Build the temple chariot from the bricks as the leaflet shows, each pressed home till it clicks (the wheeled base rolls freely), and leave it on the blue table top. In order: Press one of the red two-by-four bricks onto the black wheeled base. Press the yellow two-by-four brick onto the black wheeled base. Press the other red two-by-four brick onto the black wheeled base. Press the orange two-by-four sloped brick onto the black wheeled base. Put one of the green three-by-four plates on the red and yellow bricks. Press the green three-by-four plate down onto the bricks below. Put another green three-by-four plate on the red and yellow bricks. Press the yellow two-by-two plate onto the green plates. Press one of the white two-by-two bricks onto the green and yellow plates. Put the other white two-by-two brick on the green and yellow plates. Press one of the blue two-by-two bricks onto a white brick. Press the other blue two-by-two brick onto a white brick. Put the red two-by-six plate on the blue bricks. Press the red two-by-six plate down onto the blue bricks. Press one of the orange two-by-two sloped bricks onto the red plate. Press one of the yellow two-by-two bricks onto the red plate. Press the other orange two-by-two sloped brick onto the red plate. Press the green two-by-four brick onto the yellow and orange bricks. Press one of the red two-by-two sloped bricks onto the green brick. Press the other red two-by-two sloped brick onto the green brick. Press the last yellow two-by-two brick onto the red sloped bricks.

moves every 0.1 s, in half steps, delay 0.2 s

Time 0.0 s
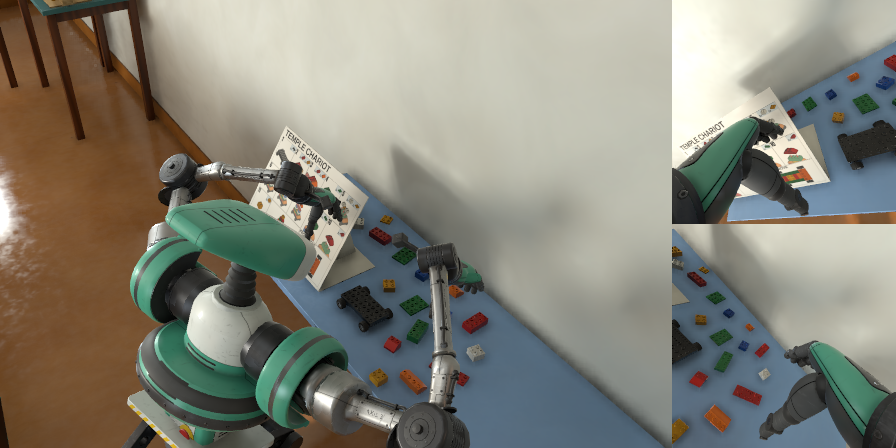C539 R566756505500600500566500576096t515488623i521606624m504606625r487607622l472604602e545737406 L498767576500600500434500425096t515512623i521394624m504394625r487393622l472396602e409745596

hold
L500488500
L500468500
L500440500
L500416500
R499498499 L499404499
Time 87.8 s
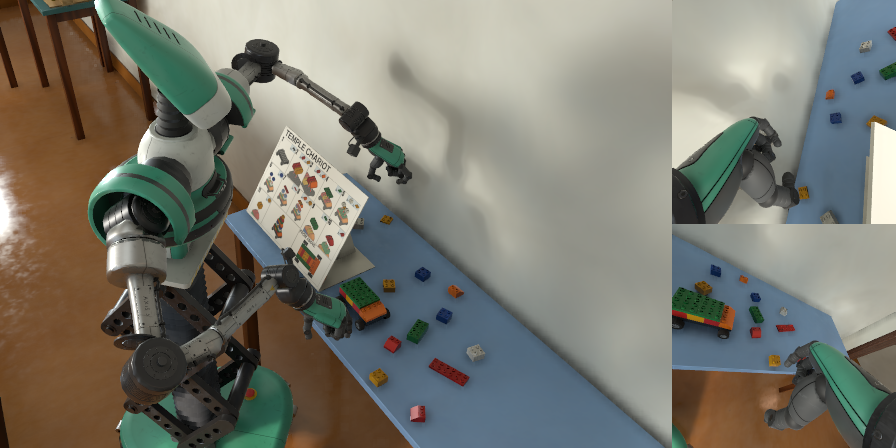C539 R502783503500600500600500508048t515504624i515590625m506544574r490540566l479539560e428730431 L542768626503599513403500524026t516481606i516425607m506456574r490459566l478460559e450700676

L509598590506520496500
L509596581506518496500
L506596567506514496500
L505592551503510497500
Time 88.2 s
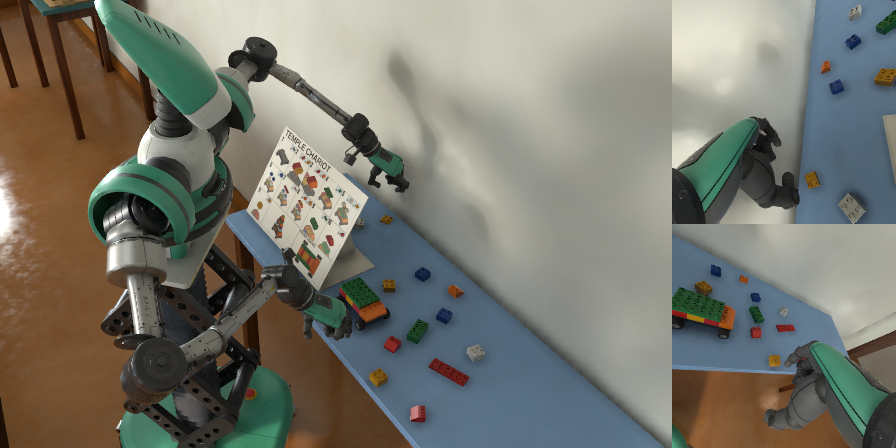C539 R502783503500600500600500508048t515504624i515590625m506544574r490540566l479539560e428730431 L544788645506598517407500537026t516482606i516425607m506456575r490459566l478460559e450702675

L502588534503508499500
L501578521
L503562508501502498500
L501540503
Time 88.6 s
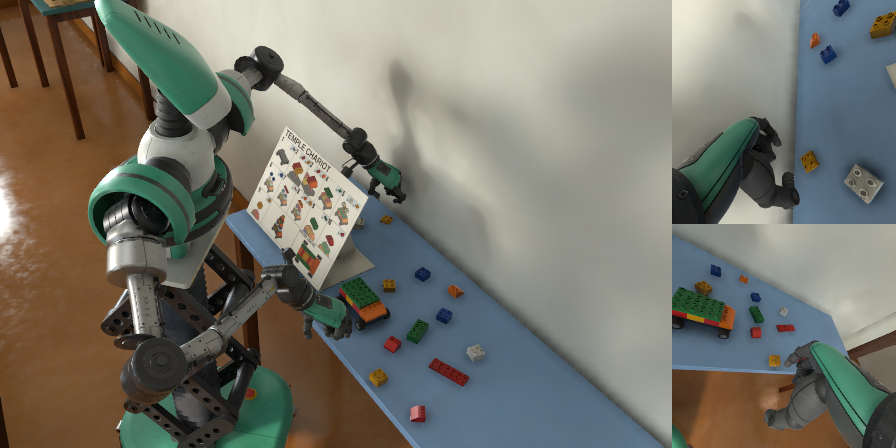C539 R502783503500600500600500508048t515504624i515590625m506544574r490540566l479539560e428730431 L545807654508598518410500544026t516482606i516425607m506456575r490459566l478460559e455710673

hold
L499502502
hold
hold
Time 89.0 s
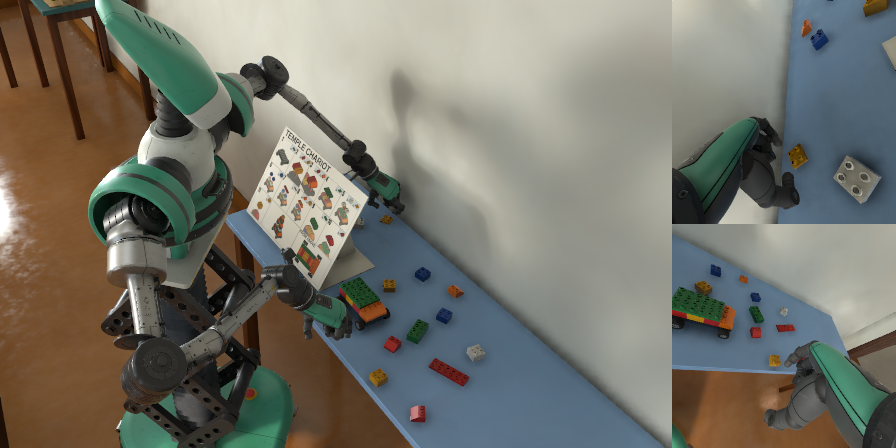C539 R502783503500600500600500508048t515504624i515590625m506544574r490540566l479539560e428730431 L546814655509598518410500544026t516482606i516425607m506456575r490459566l478460559e456713672

L500500500
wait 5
L501498498
hold
hold
hold
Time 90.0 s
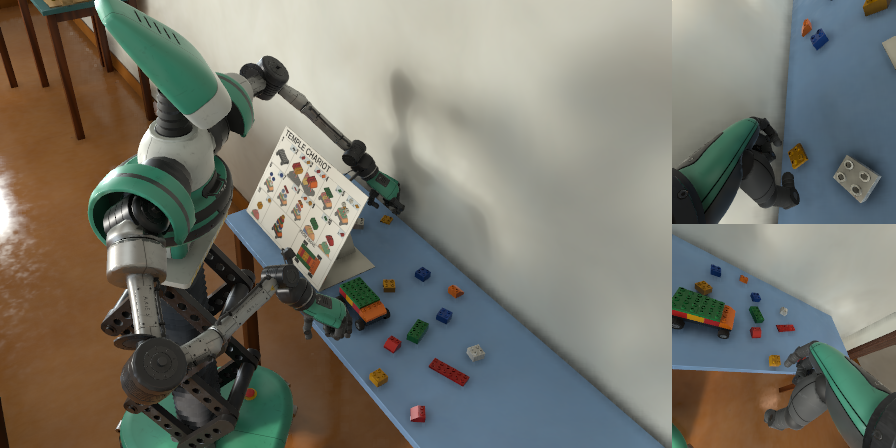C539 R502783503500600500600500508048t515504624i515590625m506544574r490540566l479539560e428730431 L546814655509598518410500544026t516482606i516425607m506456575r490459566l478460559e456713672

L505514494
L510528489500502500500e518518489
L510538489e522522486
L508532497
L500532500
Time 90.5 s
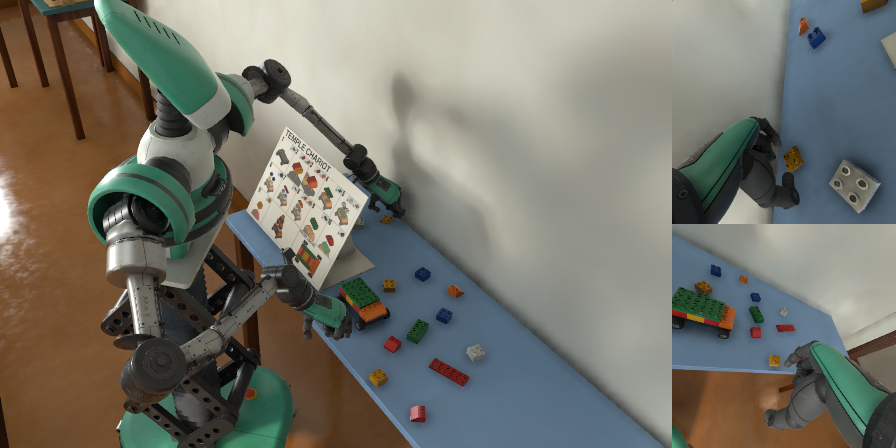C539 R502783503500600500600500508048t515504624i515590625m506544574r490540566l479539560e428730431 L547818653509598518411500545026t516482606i516425607m506456575r490459566l478460559e459716671

L499528502
L498518499
L497510501502500501500
hold
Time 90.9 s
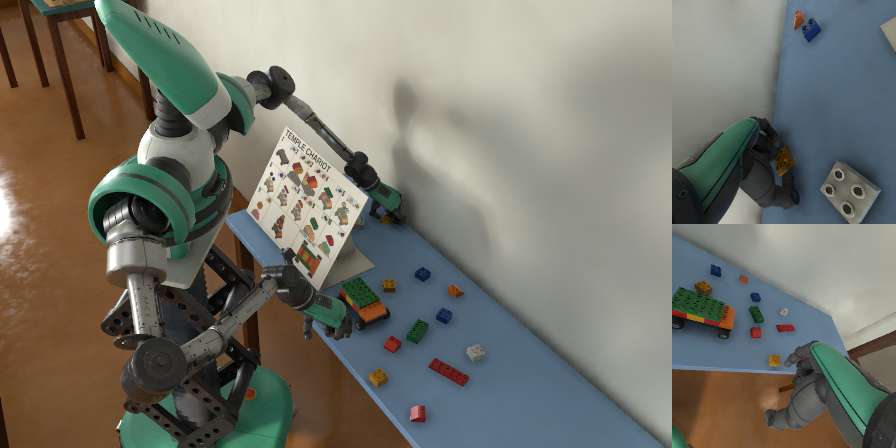C539 R502783503500600500600500508048t515504624i515590625m506544574r490540566l479539560e428730431 L548823653510598518411501545026t516482606i517425606m506456575r490459566l478460559e461719669

Li499499502
hold
Lt500501501i499499503
Li499498503
L497508501t501496500i500504502
Lt501495500
Li501505501
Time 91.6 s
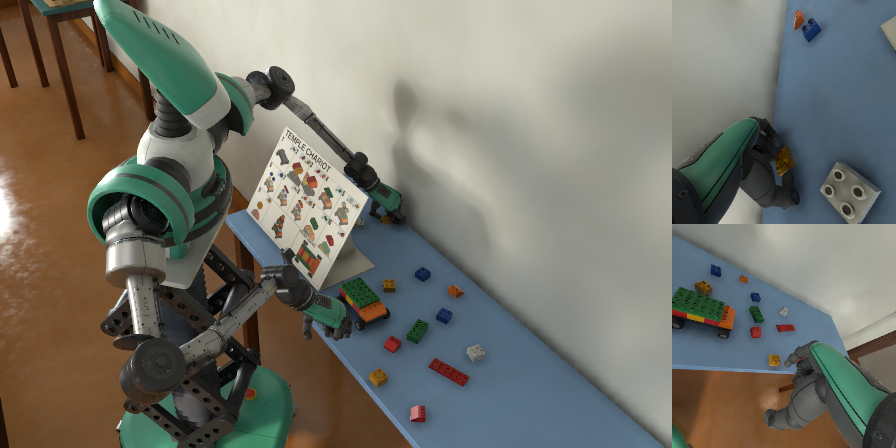C539 R502783503500600500600500508048t515504624i515590625m506544574r490540566l479539560e428730431 L548823653510598518411501545026t516482606i516426607m506456575r490459566l478460559e461719669

L497510503i500505501
Lt500499500
Lt500501500i501504501
Lt499504500i500504501
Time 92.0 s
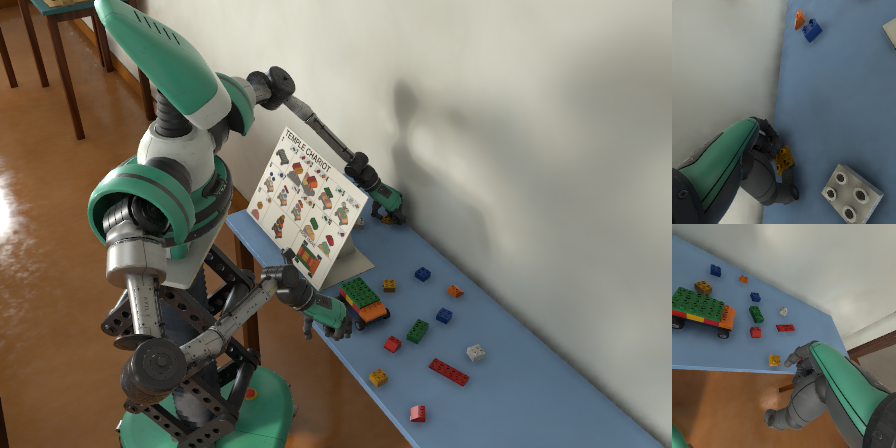C539 R502783503500600500600500508048t515504624i515590625m506544574r490540566l479539560e428730431 L548823652510598518411501545019t517477606i517430607m506456575r490459566l478460559e461719669

Li500504501
Li501504501
Li500504501
Li500504501
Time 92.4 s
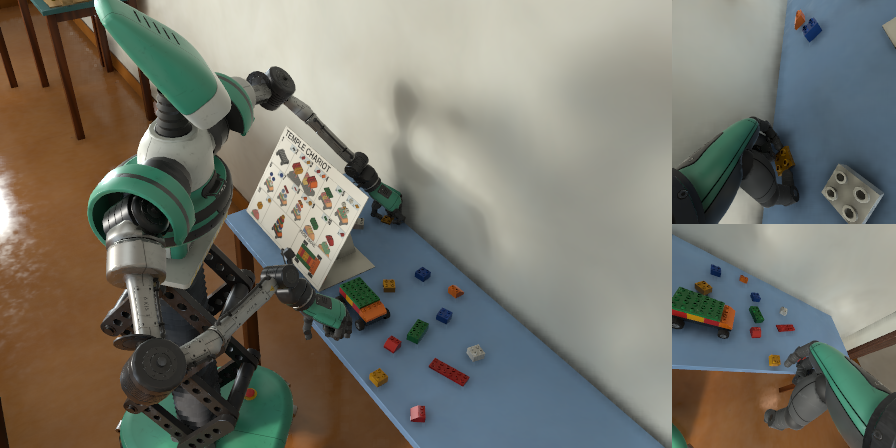C539 R502783503500600500600500508048t515504624i515590625m506544574r490540566l479539560e428730431 L548823653510598518411501545020t516480606i517433607m506456575r490459566l478460559e461719669

Li500504501
hold
Lt501498500i500500501m500500499
Lt501495499i500502499m500500497r500500498l501500498
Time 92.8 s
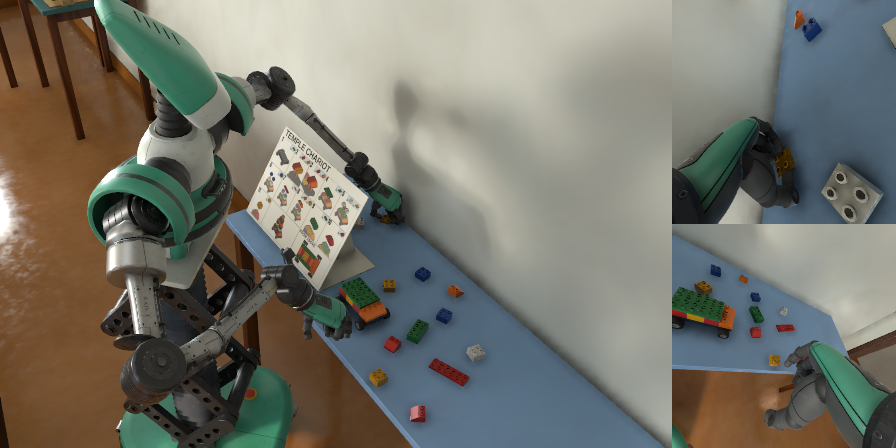C539 R502783503500600500600500508048t515504624i515590625m506544574r490540566l479539560e428730431 L548823653510598518411501545019t516481606i518436607m506456575r490459566l478460559e461719669

Lt501494499i501503499r500500497
Lt500496499m500500497l501500497
Lt500497499i501506499m500500497r500500497
L497508501m500500497r500500497l500500498
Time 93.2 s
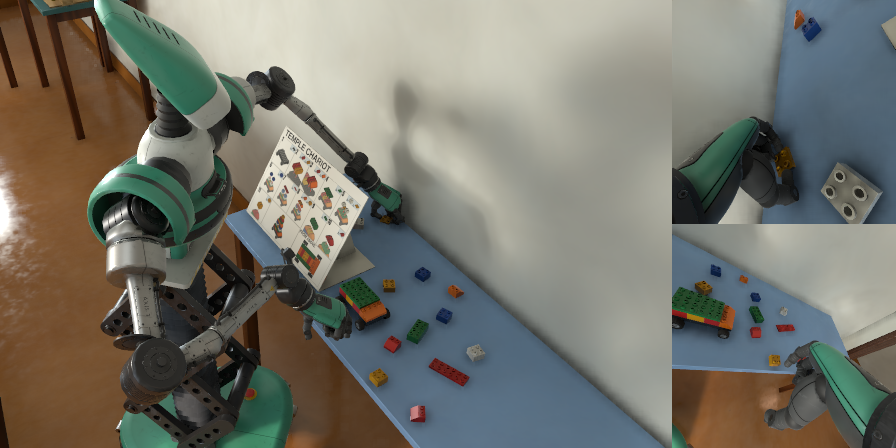C539 R502783503500600500600500508048t515504624i515590625m506544574r490540566l479539560e428730431 L548823653510598519411500545017t517477606i518435606m506456572r490459564l479460557e461719669

Lm500500497l500500498
Lm500500497r500500497l500499498
hold
Lm500500497r499499497l500499498
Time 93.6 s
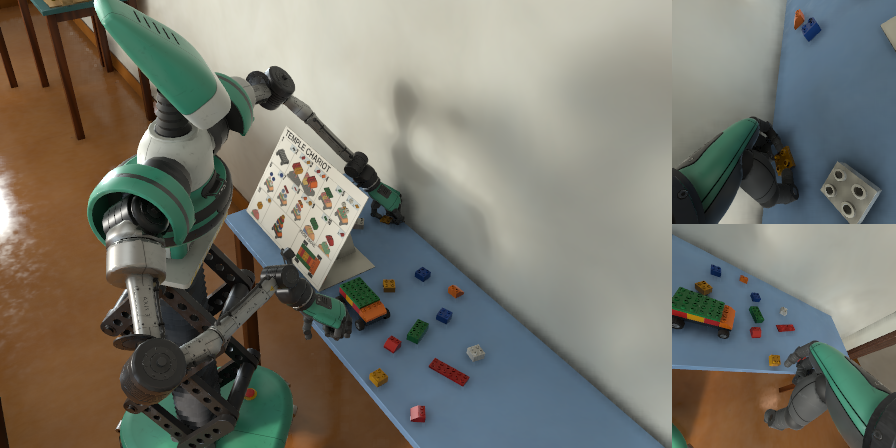C539 R502783503500600500600500508048t515504624i515590625m506544574r490540566l479539560e428730431 L548823653510598519411500545017t517477606i518434607m506456568r491459560l479460555e461719669

hold
L497500501m500500497l500499498
L497490501m500499498r500499498
L501472498
L506452492500498500500t499499499i500505498r500499499
